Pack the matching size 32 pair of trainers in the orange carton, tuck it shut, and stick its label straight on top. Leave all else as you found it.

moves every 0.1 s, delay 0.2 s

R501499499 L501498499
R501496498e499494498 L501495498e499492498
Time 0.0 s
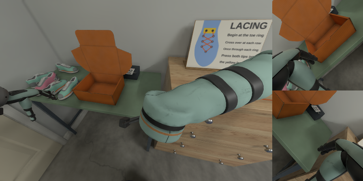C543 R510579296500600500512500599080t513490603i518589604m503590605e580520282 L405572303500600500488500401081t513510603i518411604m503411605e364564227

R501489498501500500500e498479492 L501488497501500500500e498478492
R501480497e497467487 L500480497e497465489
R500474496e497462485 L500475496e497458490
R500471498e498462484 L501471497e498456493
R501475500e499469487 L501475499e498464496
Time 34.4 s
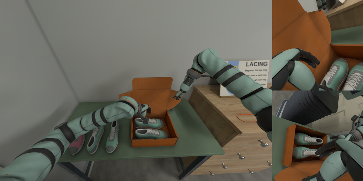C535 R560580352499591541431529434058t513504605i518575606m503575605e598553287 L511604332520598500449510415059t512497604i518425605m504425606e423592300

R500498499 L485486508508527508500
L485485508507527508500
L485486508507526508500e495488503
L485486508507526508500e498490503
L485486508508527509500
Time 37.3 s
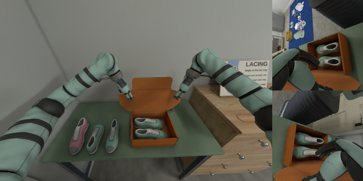C535 R559580352499591541432529433058t513504605i518575606m503575605e597553287 L482580350499591542427471562059t512497604i518425605m504425606e416563307

R499499509 L499500509500499500500
R499501519 L498502519
R498507524501500500500 L498507524
R498512523 L498511522500499501500
R498518513 L499517513
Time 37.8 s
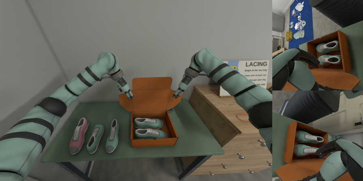C535 R559580357499591541432529433058t513504605i518575606m503575605e592553290 L482581354499591541427471562059t512497604i518425605m504425606e418562309

R499521502501501500500 L500521503501499500500
R499517497501505503500 L501518498501494497500
R499511496500511505500 L502511496501489495500
R498505496500515506500 L502504497501486494500
R498500496500517508500 L502499497501484493500
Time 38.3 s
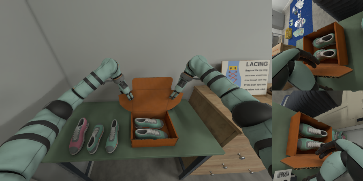C535 R559590363498591542429528435058t513504605i518575606m503575605e586557292 L481590360498591541424472559059t512497604i518425605m504425606e421568308

R497497496500517509500 L502498496500483492500
R498496495500517508500 L503497496500483491500e493514494
R498496494500517508500t500506500i500497500m500497500 L503496495501483492500e493514493
R497496494500517508500t501516499i500490499m500493499 L503496494501483492500t501499500m499501499
R496496494500517508500t502526497i500484499m499490499 L503496494500483492500
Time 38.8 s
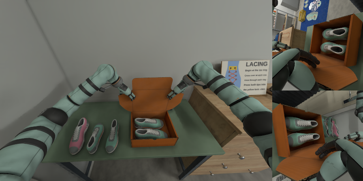C535 R558591362499591542410517461059t512503605i518575606m504575605e596563287 L483591359498591541407483533059t512497604i518425605m504425606e415574305

R496496493500517509500t502519498i500490499m499493499 L503496494500483492500
R496496493500517509500t502513498i500492499m499489499 L504496494501482492500t502498501m498501500
R495497494500517508500t501505499i500496499m499490499 L505496494501482492500t502497501
R494497494500517508500t501501500i500498500m500492500 L505496494501483492500
R493496493500517508500t501499501 L506496494501483492500m498499500
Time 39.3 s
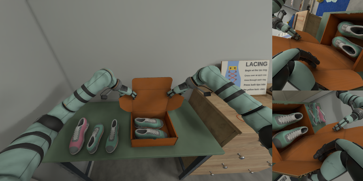C535 R556590359498591541400502492028t512522603i518560605m504567604e605568280 L485590357498591541400497500060t512498604i518425605m505426605e410579301

R493496493500517508500t501498501i500502501m500499501 L507496494500483492500t502496500
R492496493500517508500t501498501 L508497493500483492500t503496500m498498500e505511498
R490496492500516507500t501491501i500507501m500507501 L510497493501483493500
R488497492501514506500t501485500i500512500m500512500 L512496494501486494500
R487500491505506502500t501482499i500514500m500514500e504503494 L513498493500494497500m499497501
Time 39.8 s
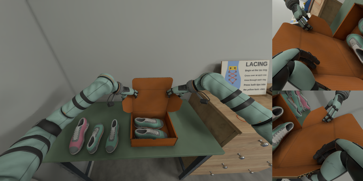C535 R553589356498591541404487525027t512519604i518559605m504559605e611571274 L488589354498591541406512469057t512496604i518425605m503427605e409584299

R487504489509498497500t502484499m500514500 L513499492499503501500
R489508488511492494500m499511500 L512500493499509504500m500498500
R491510489511489493500t503495500m499505500 L510501494499511506500t501499501m501499500
R492510491511488492500t503500500m500499500 L509501495499512506500m501500500
R493509491512488491500t503502500m500497500 L509500495499513506500m501501500
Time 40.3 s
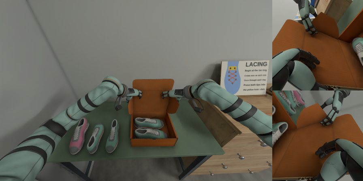C535 R547590352500586552406483528066t511497604i518574605m504577605e614574270 L495589351499591540408515463059t514496604i518425605m502424606e414585301

R492508490512488492500t503504500m500497500 L509500494498514506500t500496500
R493508491510489493500t502505500m500498500 L509500494498513505500
R495506494507492494500t501505500 L507500496499509504500t499495500
R497504496505495496500t500505501 L504499497500506503500
R498501497 Lt499494500
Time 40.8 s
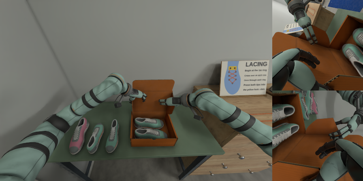C535 R543595348498573568400494504063t514499604i518575605m503575605e614579267 L500590348498592538401504486061t514498605i518425605m503425606e417581304

Rt500504501 Lt499494500
Rt500504500 L500499499
Rt500505500 Lt499494500
hold
Rt500505500
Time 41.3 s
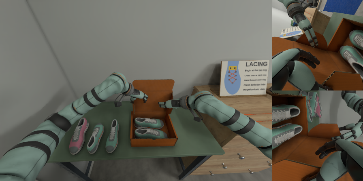C535 R542596347497570571400498499060t513502604i518575605m503575605e614580266 L501590348498592538400502491059t513497605i518425605m503425606e418580304

hold
Ri500499500m500499500
R499501495503501500500t500502500i500495500m500495500 L500500495503502500500
R500504489507503500500 L501503491507503501500
R501503489507503500500i500495500m500495500 L501503492506503501500
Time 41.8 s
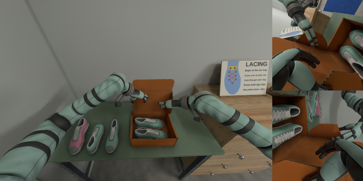C535 R542596347498570571400498499059t513503604i518575605m503575605e614580266 L501590348498592538400502491058t512496604i518425605m503425606e418580304

Ri500495500m500495500 Lt501496500
R502499499i500495500m500495500
Ri500495500m500495500
R501498499i500495500m500495500 L500499500t502496500
R501498499i500495500m500495500 L501499499
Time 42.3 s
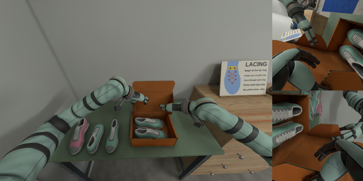C535 R543598344500564577400497502051t512503604i518567605m503567605e616584262 L501591346499590545400502494058t512496604i518425605m503425606e417582303

R501499499i500495500m500495500
R501499499i500495500m500495500
R501498499i500495500m500495500
R501498499i500495500m500495500 Lt502496501
R501498499i500495500m500495500 L501499499
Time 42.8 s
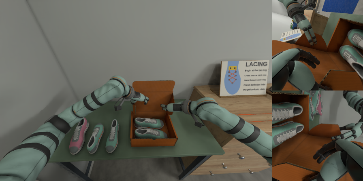C535 R544598344500564577400498502043t512503604i518559605m503559605e617583261 L501591346499590544400502494058t512496604i518425605m503425606e418582303

R501499499i500495500m500495500
R501499499i500495500m500495500
R501498499i500495500m500495500 Lt502496500
R501498499i500495500m500494500
R502499499i500494500m500494500
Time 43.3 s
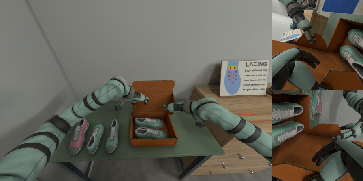C535 R544598344500564577400497502035t512504604i518552605m503552605e617583261 L502591346499590544400502494059t513496605i518425605m503425606e418582303

Ri500494500m500494500 L501499499
R501498499t500504501i500495500 Lt501496500
R501498499t501515500i499494497m500497498
Rt502528496i499487492m501495495
Rt503539490i499482488m501491494
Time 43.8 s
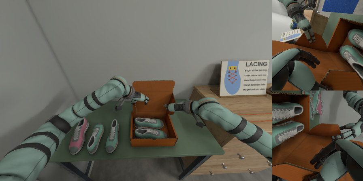C535 R545598344500564577400497502027t512505604i518544606m503544606e617583260 L502591346499590544400502494059t513496605i518425605m503425606e418582303

Rt503533489
Rt503528488i498486493m500490497 Lt500496500
Rt503527488i497482490m500492498
R498501495503500500500t503527488i497480489m500491498 L499501495501500500500
R499506491508500500500t503530486i497480487 L499504490502500500500
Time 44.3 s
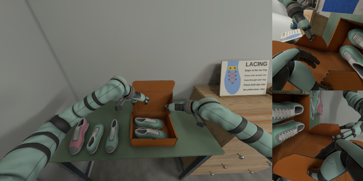C535 R545598344500564577400497502000t514525603i517535601m505535600e617583260 L502591346499590544400502494059t513496605i518425605m503425606e418582303

R499510487512500500500 L500507485502500500500e498512494
R499512486514499500500t503533485i497483488m501494496 L500509483503500500500
R499514486515499500500 L500511483504500500500
R499515487515500500500 L500512483505500500500
R499516488515500500500 L500513484506500500500
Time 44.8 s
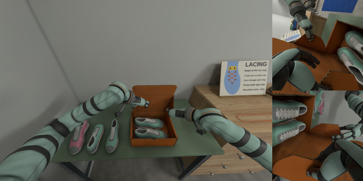C535 R546601340500551586400497501000t513522604i517532602m504532602e618590252 L502594340499588548400502494058t513495604i518425605m503425606e417587301

R498517489515500500500 L500514485506500500500t500497500
R499515491513500501500 L500513487505500500500
R499512493511500500500 L500510490504500500500
R499508496507500500500 L500506494503500500500t500498500
hold
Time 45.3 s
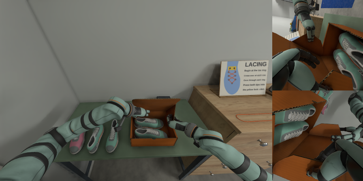C535 R546608334500527596400497500000t513522604i517532602m504532602e615604238 L502601333499582557400503494058t513495604i518425605m503425606e414594296

hold
R501500500 L498505492501500500500t500498501i500499500
R503500500 L495509484t500505501i500494500m500494500
R504500500t503533485m501493495 L485499481495503501500t501512500i500488500m500488500
R504500500 L473486481487505502500t501516497m500486499e475480501
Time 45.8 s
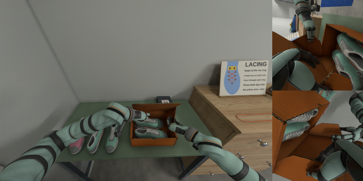C535 R546610333500521598400496500000t513522604i517532601m504532602e614606234 L502604330499580559400503494059t512496604i518425605m503425606e413597293

R504499500 L461474483481506503500t501513496i500492499
R504499500 L454467485477504503500t500505499m500496500
L453462496479495499500t499500500
L456460508483485496500
L466464518490478494500e477471489
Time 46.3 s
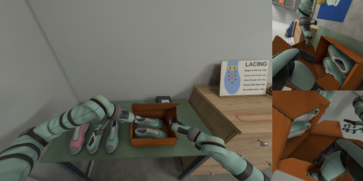C535 R549610333500521598400497500000t512522604i517531601m504533602e616604233 L486597320500592538400499502081t513513602i518412605m503410605e398584292

Rt505533485i497485489m501492493 L478470525495473494500e488479495
L495472528496472495500e503478509
L511471529495472496500e518475523
L530470529493474497500e536472535
L545470527492476498500e550469540
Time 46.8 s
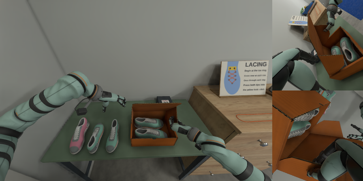C535 R549610333500521598400497500000t512522604i517531601m504533602e617604234 L472580329499598520408507461081t512511603i518412605m503410606e389568290

L553472525492479499500e558468537
L555474522491481499500e560468529
L556476520492481498500e564469522
L556479518493481498500e563471514
L552487511496482499500e559479508
